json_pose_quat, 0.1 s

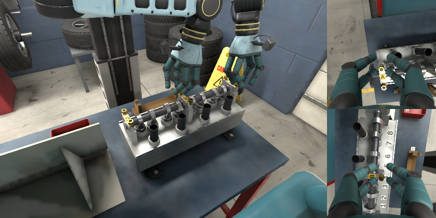R 425 44 203, 2 -29 -96, -100 -9 0, 20, tips 19 -18 131, 19 18 131, -19 19 131, -19 -18 131. L 491 240 202, 28 -4 -96, -14 -99 0, 21, tips 19 19 131, 19 -18 131, -19 -18 131, -19 18 131. Base. Camera 796 -202 509, -66 35 -66, 48 88 0
{"right": {"position": [0.425, 0.044, 0.203], "rotation": [0.100, 0.731, -0.666, 0.107], "gripper": 0.020, "thumb": [0.019, -0.018, 0.131], "index": [0.019, 0.018, 0.131], "middle": [-0.019, 0.019, 0.131], "ring": [-0.019, -0.018, 0.131]}, "left": {"position": [0.491, 0.240, 0.202], "rotation": [0.010, 0.987, -0.070, 0.143], "gripper": 0.021, "thumb": [0.019, 0.019, 0.131], "index": [0.019, -0.018, 0.131], "middle": [-0.019, -0.018, 0.131], "ring": [-0.019, 0.018, 0.131]}, "base": [0.000, 0.000, 0.000]}

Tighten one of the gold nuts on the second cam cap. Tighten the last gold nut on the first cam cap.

{"right": {"position": [0.434, 0.047, 0.203], "rotation": [0.062, 0.897, -0.416, 0.133], "ring": [-0.019, -0.019, 0.131]}, "left": {"position": [0.491, 0.249, 0.203], "rotation": [-0.039, 0.959, 0.236, 0.153], "gripper": 0.020, "ring": [-0.019, 0.017, 0.131]}}
